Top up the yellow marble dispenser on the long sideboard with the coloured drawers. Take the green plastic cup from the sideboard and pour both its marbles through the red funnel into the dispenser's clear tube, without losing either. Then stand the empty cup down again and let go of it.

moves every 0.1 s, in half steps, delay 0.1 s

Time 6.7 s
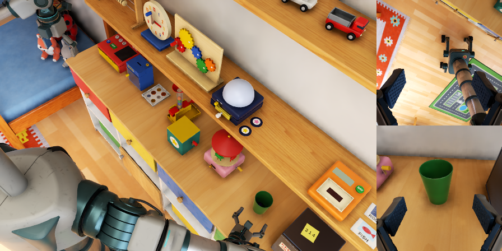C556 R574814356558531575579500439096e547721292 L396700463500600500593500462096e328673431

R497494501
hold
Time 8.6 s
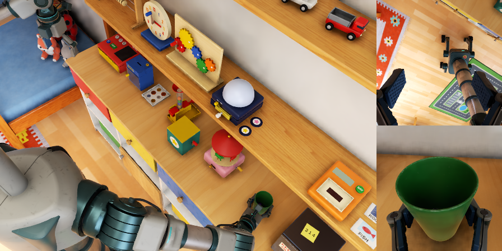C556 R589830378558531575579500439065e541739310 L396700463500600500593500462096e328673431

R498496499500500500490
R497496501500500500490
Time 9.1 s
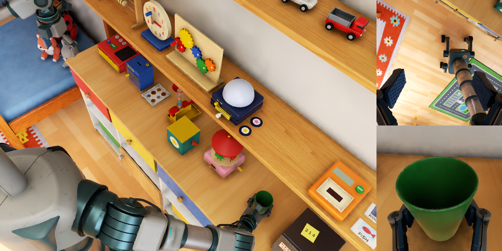C556 R589830378558531575579500439064e541739310 L396700463500600500593500462096e328673431

R496488499
R492478502
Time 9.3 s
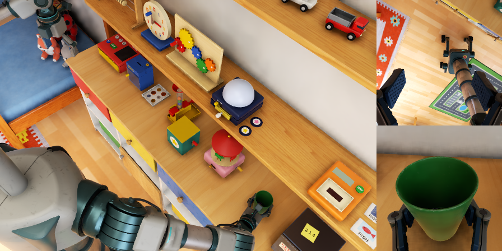C556 R589830378558531575579500439064e541739310 L396700463500600500593500462096e328673431

R482464505500498500500
R470456509e521464487
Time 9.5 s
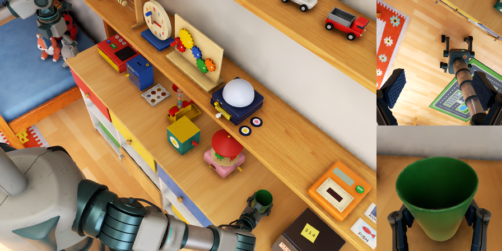C556 R588827378558531575579500439064e542738309 L397700463500600500593500462096e328673431

R455446513500496500500e522458486
R442438522500494500500
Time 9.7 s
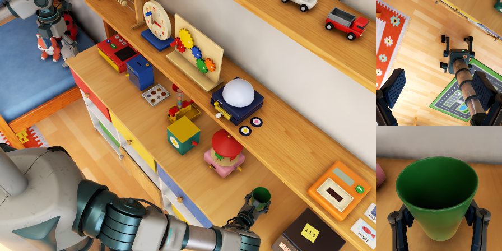C556 R584822380558532575580500439064e544733307 L397700463500600500593500462096e328673431

R428436529503494499500
R419438532503494499500
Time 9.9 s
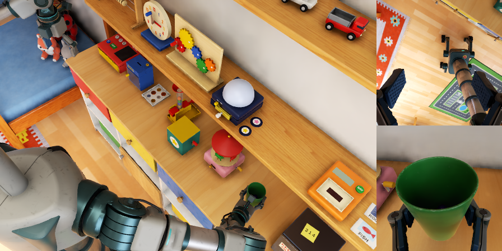C556 R577816382556532576581500441064e546728304 L397700463500600500593500462096e328673431

R415440535502492501500
R412446538502492501500
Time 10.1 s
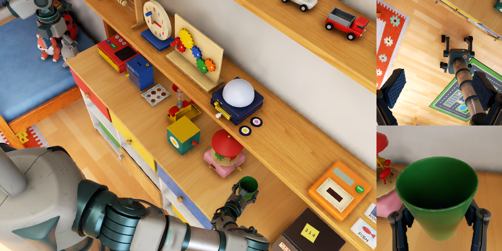C556 R568809386554532578582501443064e548725303 L396700463500600500593500462096e328673431

R412448538503492502500
R410448541503492502500e503494517
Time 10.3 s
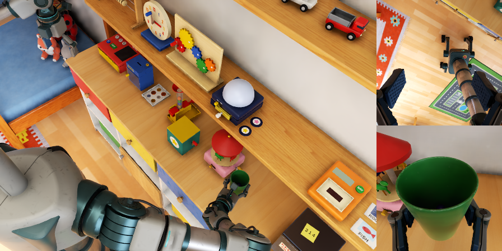C556 R558804390552532579583501445064e548723302 L396700463500600500593500462096e328673431

R410450541502492501500
R409452543501492503500
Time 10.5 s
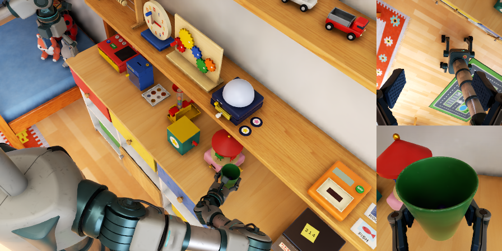C556 R549799395549531581585503447064e549723303 L396700463500600500593500462096e328673431

R412454545502492504500
R413456548503492502500
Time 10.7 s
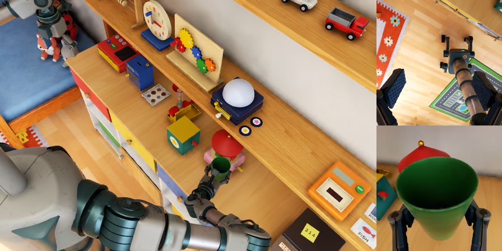C556 R539794399547532582586504450064e548723305 L396700463500600500593500462096e328673431

R413460548503492502500
R414462551503492502500e490520555
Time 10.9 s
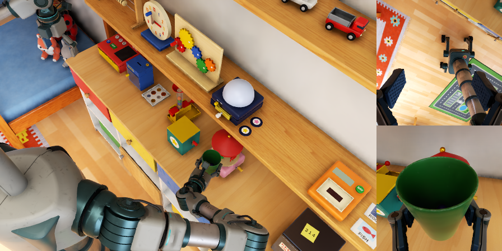C556 R530790405544532584588505452064e548725309 L396700463500600500593500462096e328673431

R415464556502492504500
R415468559502492504500
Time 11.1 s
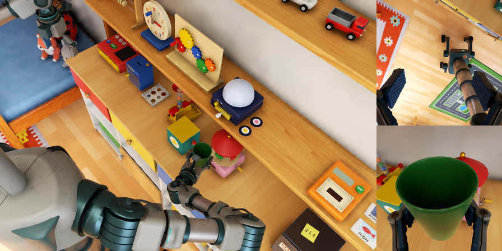C556 R520786411541531586589507455064e547727315 L396700463500600500593500462096e328673431

R417472563502492504500
R420474567502492504500
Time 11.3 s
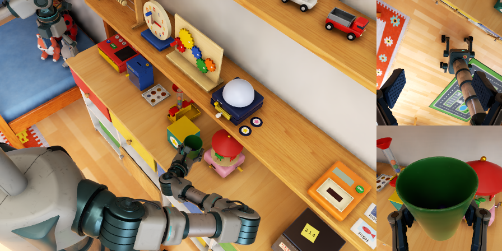C556 R511783418538531587590508457064e545730321 L396700463500600500593500462096e328673431

R424478572502492504500e468520577
R430480573502492504500e464516579
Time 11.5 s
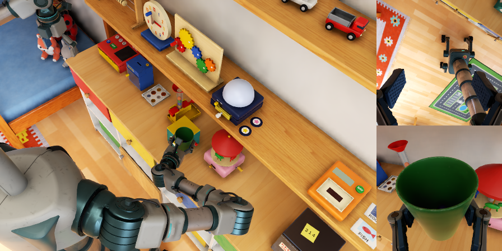C556 R503780426535531588591510460064e542733329 L396700463500600500593500462096e328673431

R432482577502492504500e459514576
R432484580502494504500e455514576
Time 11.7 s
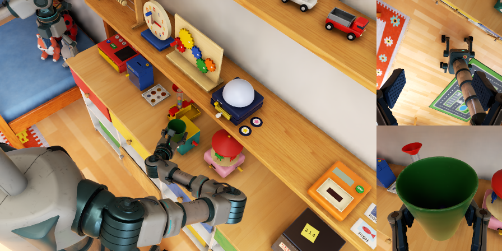C556 R495779435532531590592511463064e538735338 L396700463500600500593500462096e328673431

R434482578502494504500e451510573
R435480577502494504500e448506571
